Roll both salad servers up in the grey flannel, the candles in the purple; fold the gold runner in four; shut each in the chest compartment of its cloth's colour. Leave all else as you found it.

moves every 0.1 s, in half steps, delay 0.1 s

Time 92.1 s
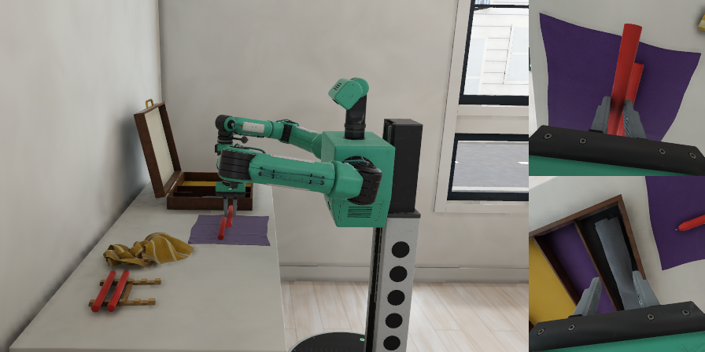C515 R459634758500600500484500401048e532596815 L471657676499600500400499498020e482582583

L509552543
L505550517
L502544502
L502534498
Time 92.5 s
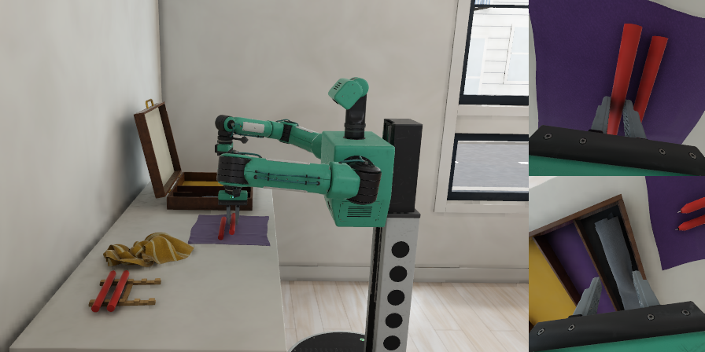C515 R459634758500600500484500401048e532595815 L473669685500600499400500498020e480590595

L502520498
hold
hold
hold
hold
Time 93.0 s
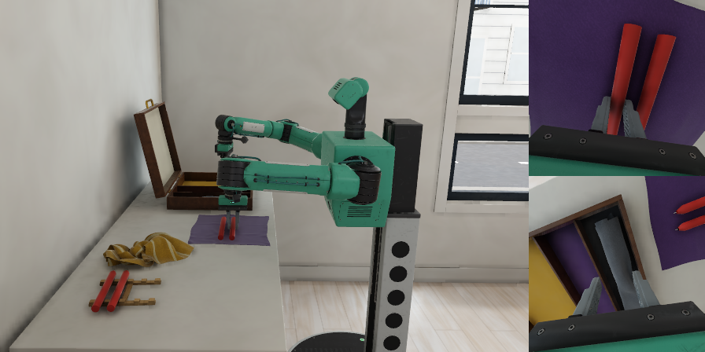C515 R459634758500600500484500401048e532595815 L473673685500600500400500498020e480593595

L502500500500500500510
hold
L502498498
hold
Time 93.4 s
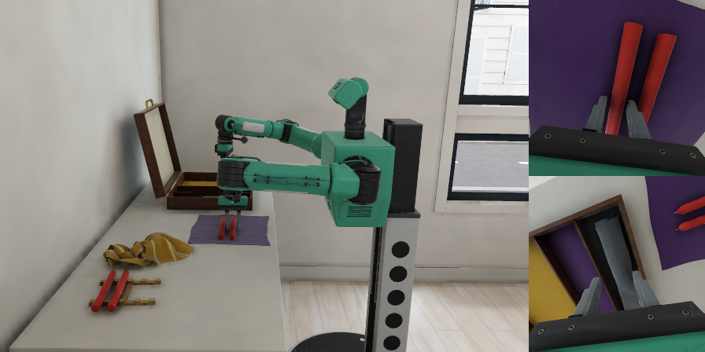C515 R459634758500600500484500401048e532595815 L473673685500600499400500498030e480593595

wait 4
L502498498
hold
hold
L501476496
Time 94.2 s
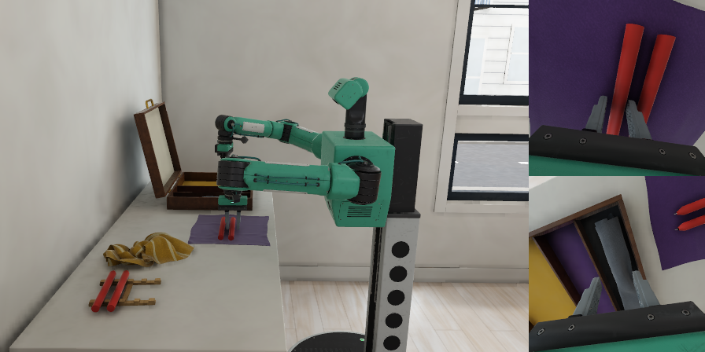C515 R459634758500600500484500401048e532595815 L473673685500600499400500498030e480593595

L503452493
L502442488500500502500e506462485
L497440478501500504500
L489444455501498506500
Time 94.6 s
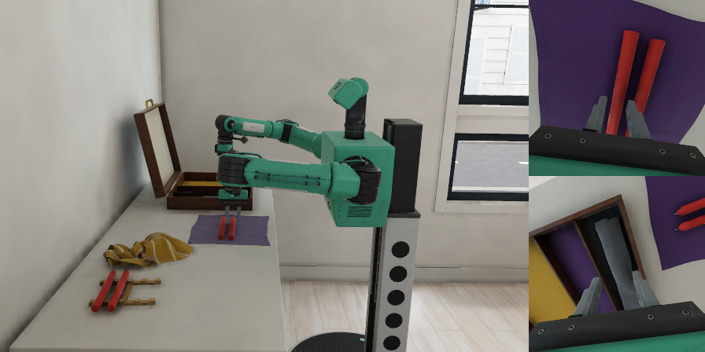C515 R459634758500600500484500401048e532596815 L473665683500600500400500498030e480588593

L481452432501498506500
L474458415501500506500
L471466407501500506500e523478417
L469476408499498506500
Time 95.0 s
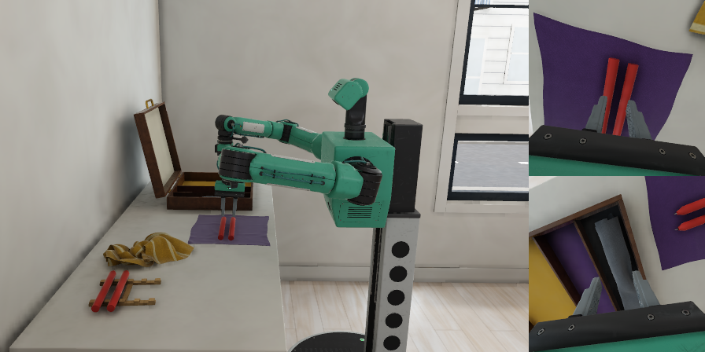C515 R459634757500600500484500401048e532596815 L469654670495600500400495498030e484581579

L470484412499498506500
L468492416499498506500
L467496418499498506500
L465500420499500506500e529502439
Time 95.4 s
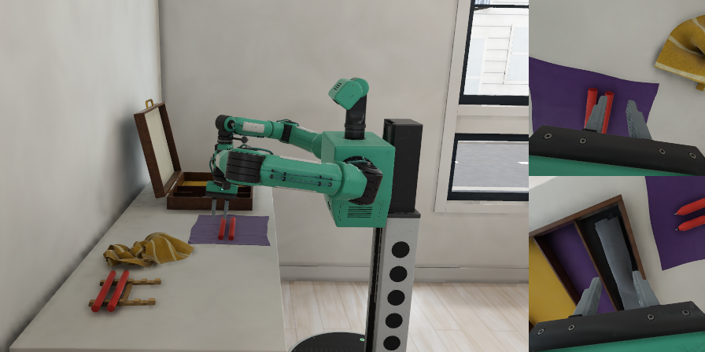C515 R459634758500600500484500401048e532596815 L461650651490600500401490496030e490579562

L463500421501500506500e528504447
L459498421501498506500e528506449
L459498419499498506500
L457498420499500506500
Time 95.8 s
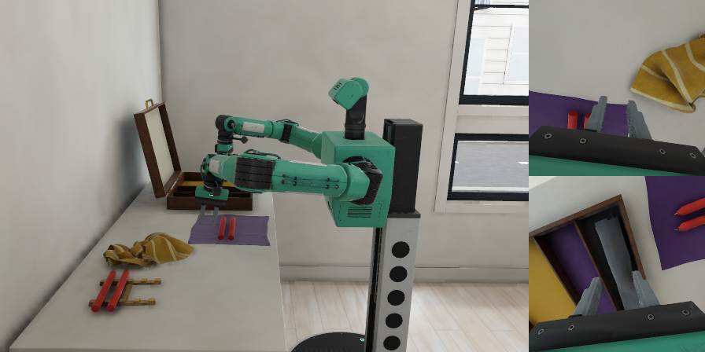C515 R459634758500600500484500401048e532596815 L453651633486599501401486496030e497580548

L457500422499500506500
L455500420499498506500
L453498420501498506500e525506468
L453498420501498506500
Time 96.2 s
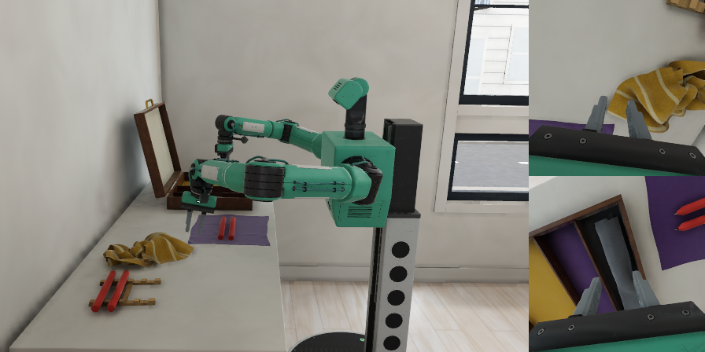C515 R459634757500600500484500401048e532596815 L443651616482598500402482495030e503583538

L453498420499498508500
L453500422
L452500425499500506500
L452500427499500508500e512508486
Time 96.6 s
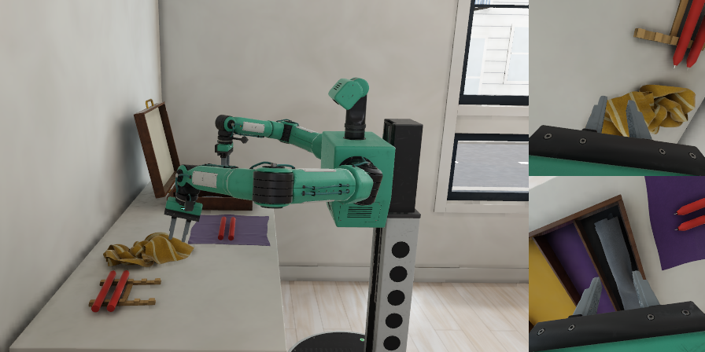C515 R459634757500600500484500401048e532596815 L432651599478597500403478494030e508585532

L454500426499498508500e510506488
L456500428501498506500e509508491
L456502428501498506500
L455500430499498506500
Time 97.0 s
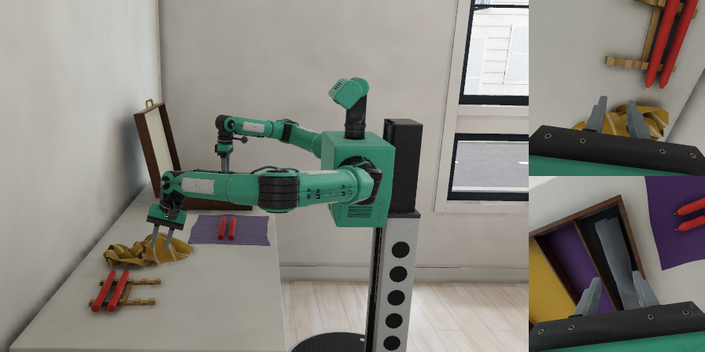C515 R459634757500600500484500401048e532596815 L421651583473596500404473493030e511586529

L457500430499500506500
L459508432499500506500
L460520429499498506500
L461538433499500506500e487522508
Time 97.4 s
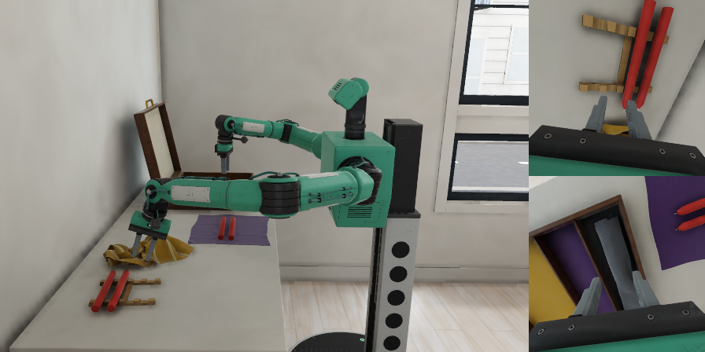C515 R459634757500600500484500401048e532596815 L411653567469595500405470493030e512590528

L462552441499500506500e482526513
L468554465e480530517
L476552488e475530522
L484544499500500502500e479526520
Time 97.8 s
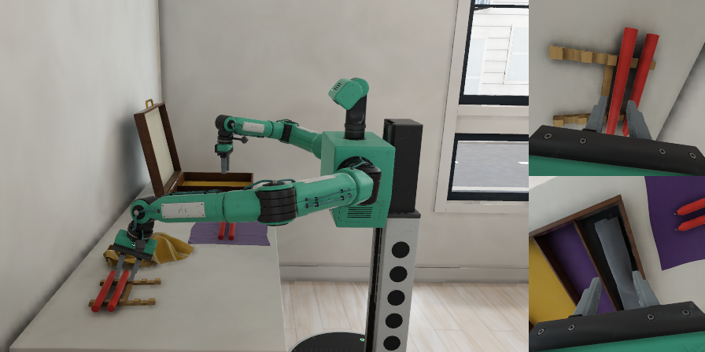C515 R459634757500600500484500401048e532596815 L402663555467594500406467493030e509595529

L490532502e486520514
L496518501e490510512
Le495502507
hold
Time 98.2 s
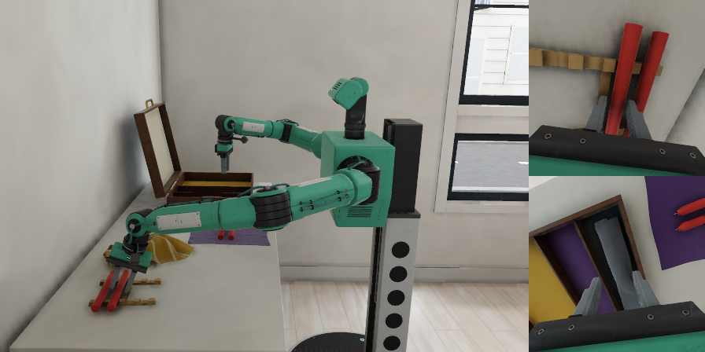C515 R459634757500600500484500401048e532595815 L399671555466594500406466493030e507599532

hold
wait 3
L502498502
hold
hold
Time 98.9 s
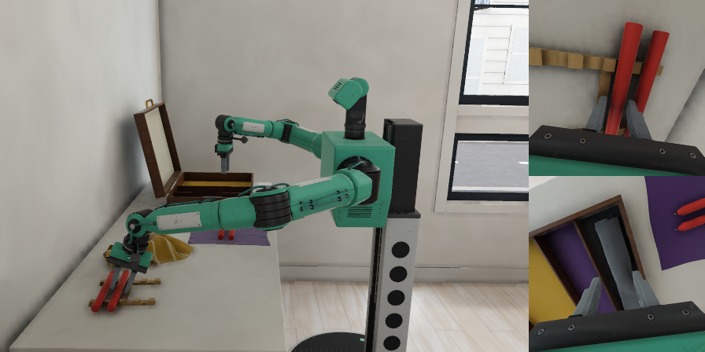C515 R459634757500600500484500401048e532596815 L399671555466594500406466493030e507599532

hold
L502498500500500500497
hold
L502498500500500500497
L502498500500500500497
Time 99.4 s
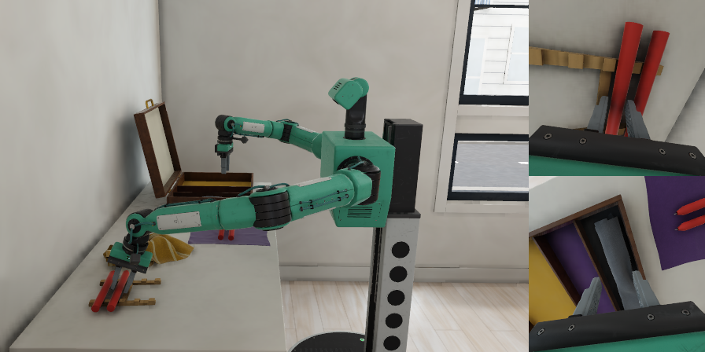C515 R459634757500600500484500401048e532596815 L399671555466594500406466493026e507599532

L502498500500500500497
L502498500500500500497
L502498502500500500497
L502498502500500500497
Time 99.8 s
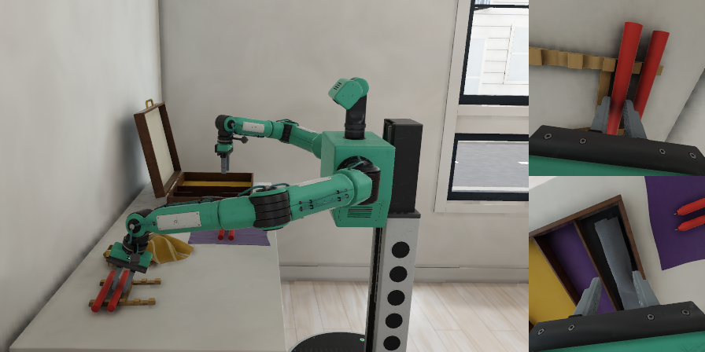C515 R459634757500600500484500401048e532596815 L399671555466594500406466493021e506599532

hold
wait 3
L504476499
L509452503
L515438508500500498500
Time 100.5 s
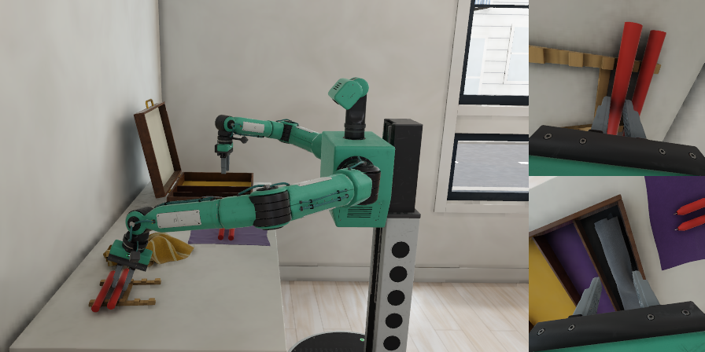C515 R459634757500600500484500401048e532596815 L399668555466594500406466493020e507598532

L525434516499500492500
L538440535500502486500
L549448553499502482500e497466509
L557456564499502482500e497468509
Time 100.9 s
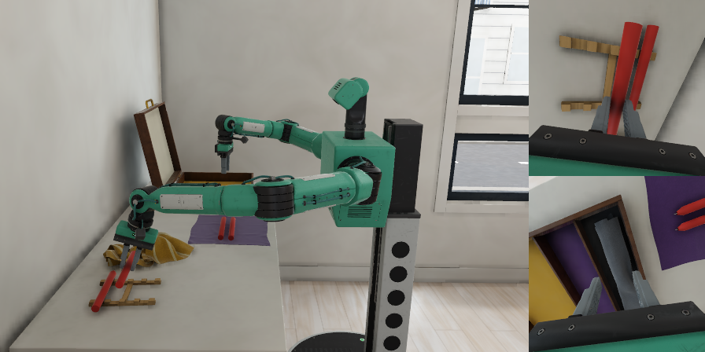C515 R459634757500600500484500401048e532595815 L406655561473596500404473494020e508592531

L560466572501502482500e494474511
L558480572501502484500
L553494568500502488500
L551498567
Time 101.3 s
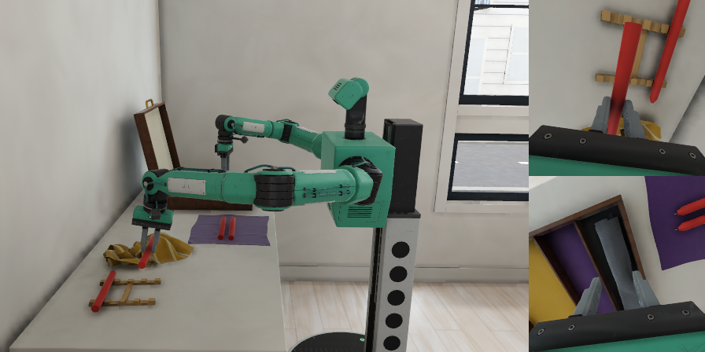C515 R459634757500600500484500401048e532596815 L418649576485599500401485495020e508586532

L551500569501500496500
L550500571501500496500
L550500571501502496500e486490516
L550500573499502496500e483488521
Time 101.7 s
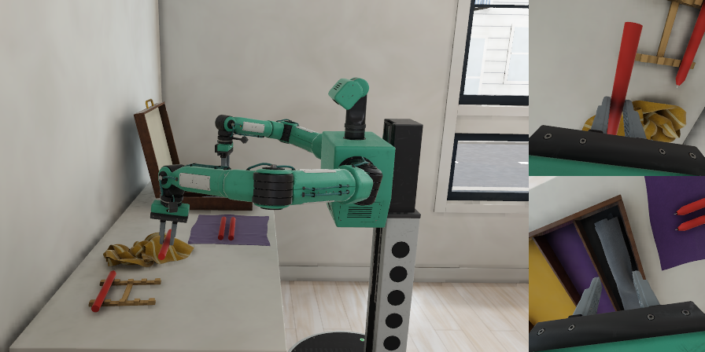C515 R459634757500600500484500401048e532596815 L429649591488599500401488495020e508585532

L550498573499500496500e483492521
L550500575501500496500e481494523
L550500575501502496500e478494528
L548500575e476494530
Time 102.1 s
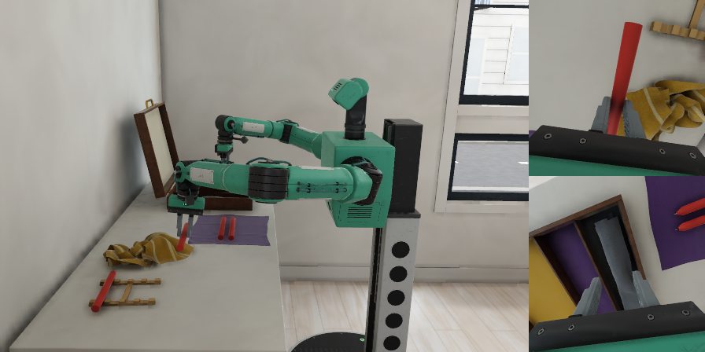C515 R459634757500600500484500401048e532596815 L439650608491600500401491496020e505583536

L549500577501502496500e473496535
L546502576e472496539
L545502578501500496500e469498545
L543500578e468496552
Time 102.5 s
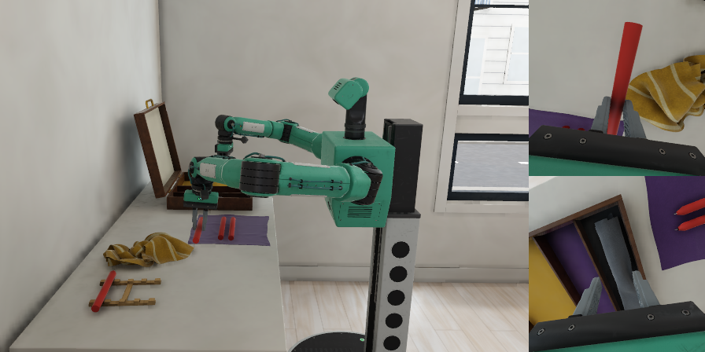C515 R459634757500600500484500401048e532596815 L449650625493600500400493497020e500581543

L541502579499502496500e468496554
L539502577e468498556
L537502577502502498500e469500560
L532502576501502496500e471502559
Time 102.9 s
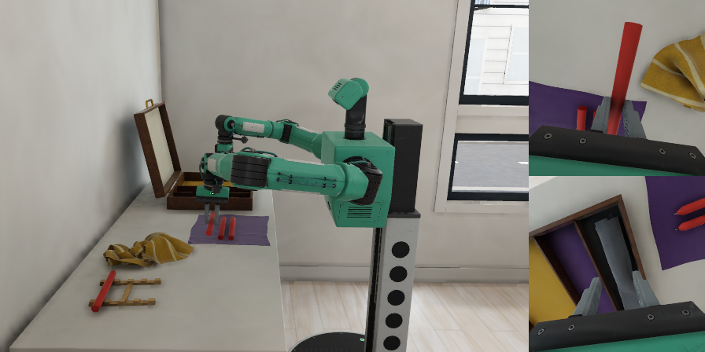C515 R459634758500600500484500401048e532596815 L458651642495600499400495498020e493580555

L530502576e472502565
L527502579502500498500e473502571
L523504583502500498500e473506575
L522512590e475508583
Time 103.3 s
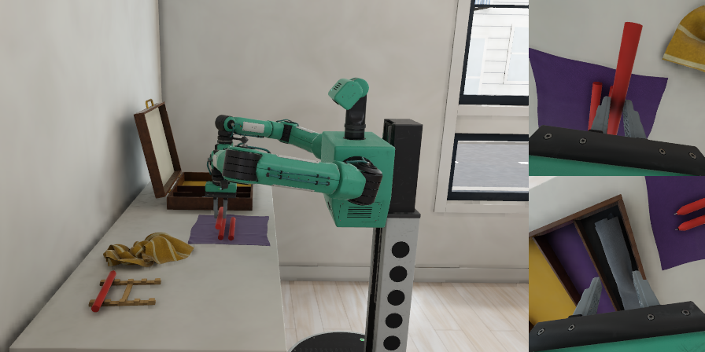C515 R459634758500600500484500401048e532596815 L463652660498600500400498498020e487579569

L521520594500500498500
L518526586
L516530572502500500500
L511536545502500500500
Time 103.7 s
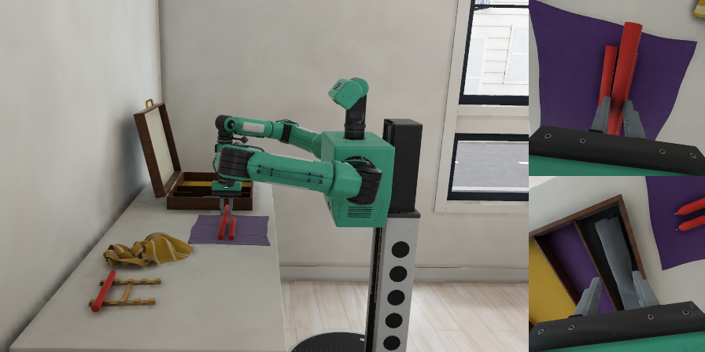C515 R459634758500600500484500401048e532596815 L467657680499600499400499498020e482582588

L505538517e494522527
L500538502e496522513
L502534498e497522505
L502520498e498514502
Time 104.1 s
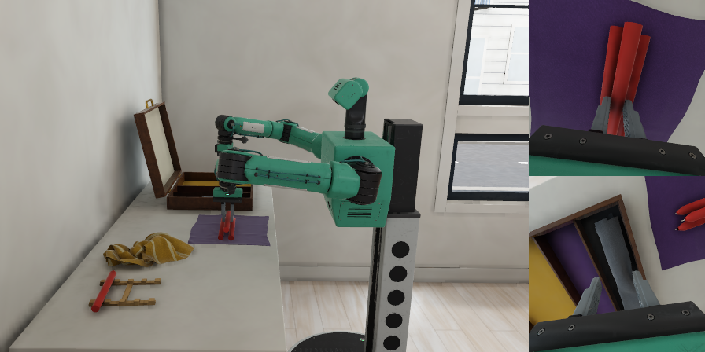C515 R459634757500600500484500401048e532596815 L468666684500600500400500498020e480587595

L502504500
L504498499
hold
hold
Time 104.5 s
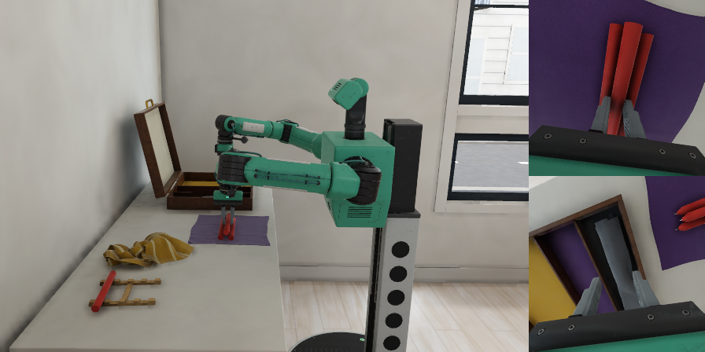C515 R459634758500600500484500401048e532596815 L468668685499600500400499498020e480589595

hold
hold
hold
L501498496
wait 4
L500500498
L500502498502500498500
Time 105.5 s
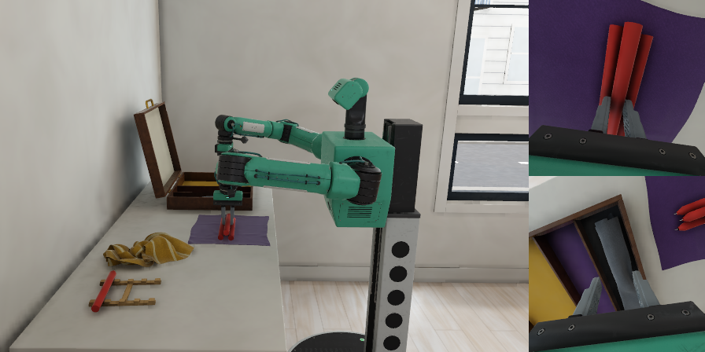C515 R459634758500600500484500401048e532596815 L468668684499600500400499498020e480589595

L500502498
hold
hold
hold
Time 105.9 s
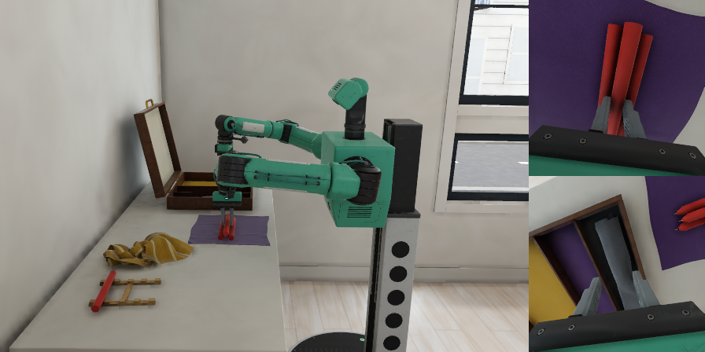C515 R459634758500600500484500401048e532596815 L468669684501600500400501498020e480590595

L502498498500500500504
hold
hold
hold
hold
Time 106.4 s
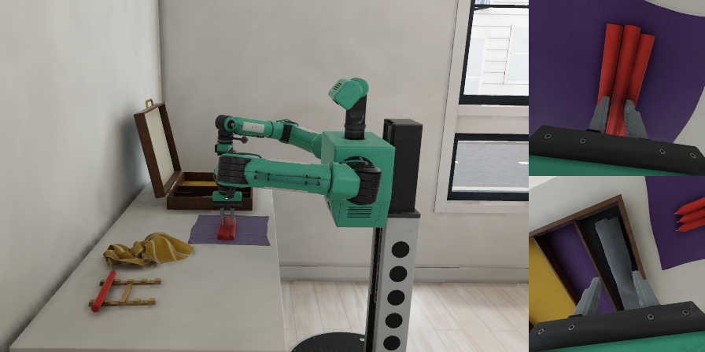C515 R459634758500600500484500401048e532596815 L468669684501600500400501498024e480590595

hold
L503476491
L501454480500500502503
L496446460501500504500
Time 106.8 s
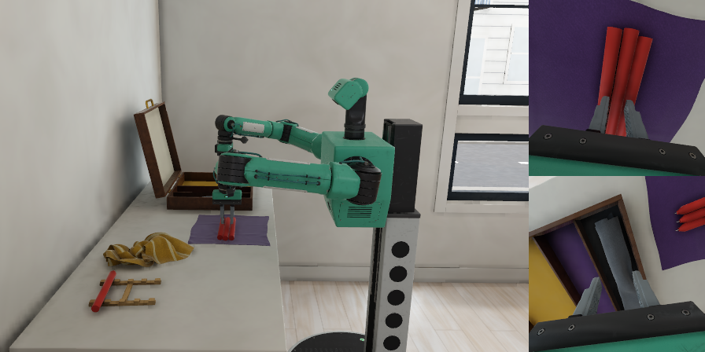C515 R459634758500600500484500401048e532596815 L467665683500600500400500498024e480589594

L487448443499500506505e512464447
L472452427499498508500e516464437
L461458417499498508507e519476428
L453468410499500508500e521486426
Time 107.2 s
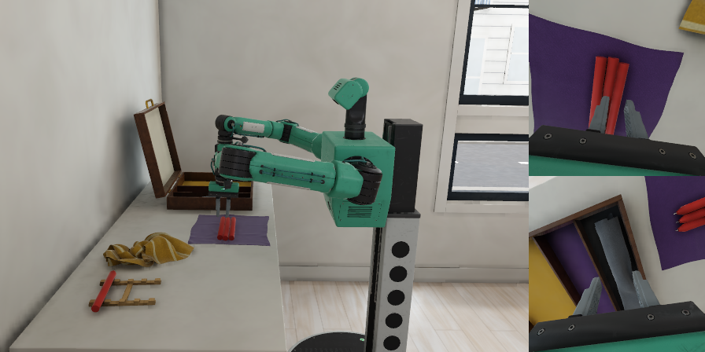C515 R459634758500600500484500401048e532596815 L463655670495600500400495498030e483581582

L449474407499500508500e523490428
L451484410499498508500e524496433
L454492412499498508500e525502437
L456496414499498508500e525506439
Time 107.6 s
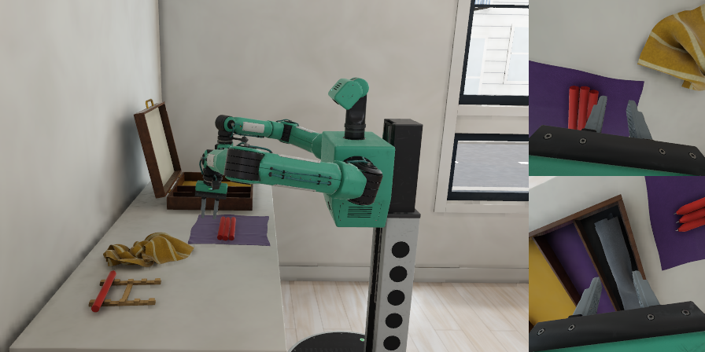C515 R459634757500600500484500401048e532596815 L452650650489599500401489497031e488578566

L454498412499498508500e524508446
L454500412499500508500e526506447
L454498412499500508500
L454498412499498508500
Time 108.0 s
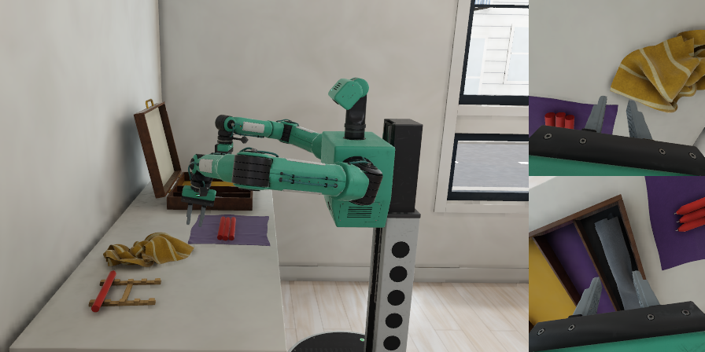C515 R459634758500600500484500401048e532596815 L441650631483599500401483496031e494579553

L452498412499498508500
L452498412501500508500
L452498412501500508500e523510466
L450498413499498508500e520506473
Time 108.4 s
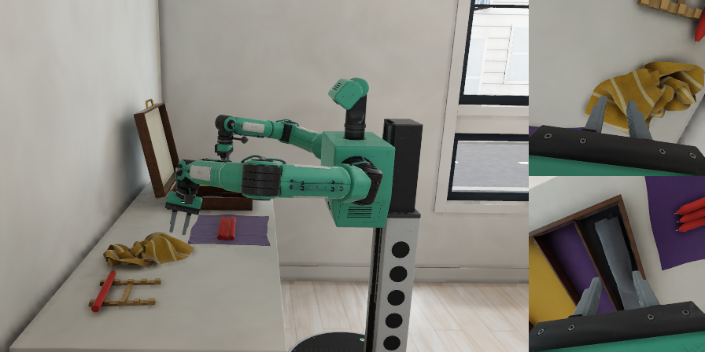C515 R459634757500600500484500401048e532596815 L430650612478598500403478496031e501582542

L450498415499498508500e518510475
L450500415499498508500e517514477
L452500416499498508500e513514482
L451498419499498508500e510514486
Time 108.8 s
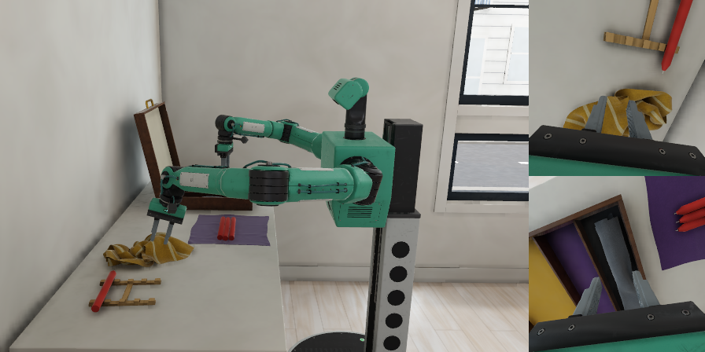C515 R459634757500600500484500401048e532596815 L418651593472596500404472494031e505584536

L451498419499500508500e505516491
L451500423499500508500e505514493
L454500424500498510500e501514496
L454506424499498508500e498516500
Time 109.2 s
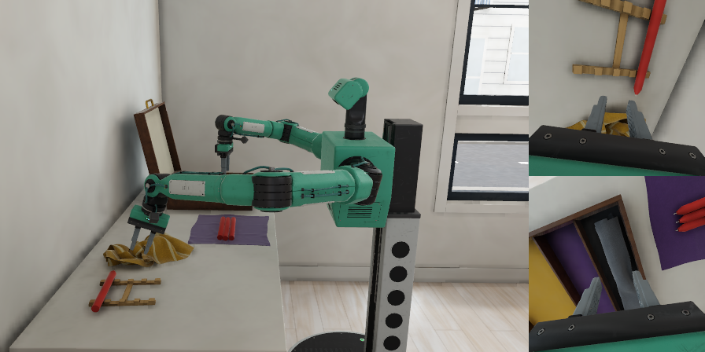C515 R459634757500600500484500401048e532596815 L407651576467594500406467494031e507587533

L454516424499498506500e489522508
L452534427499500508500e485532510
L455552434e480538517
L461558456501500504500e477540524
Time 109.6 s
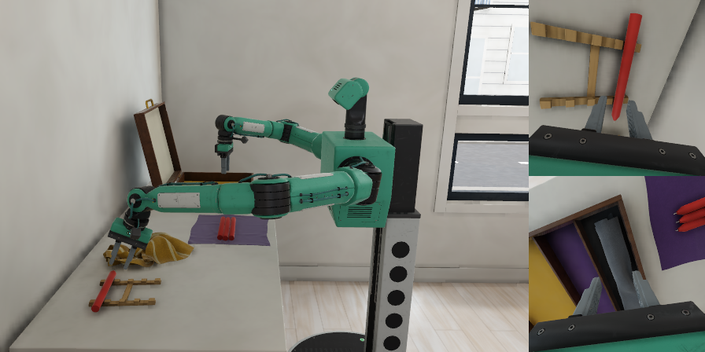C515 R459634757500600500484500401048e532596815 L396657559462593499408462494031e506592533

L469554481501498504500e472536529
L477544498
L486536500498500502500
L494518501
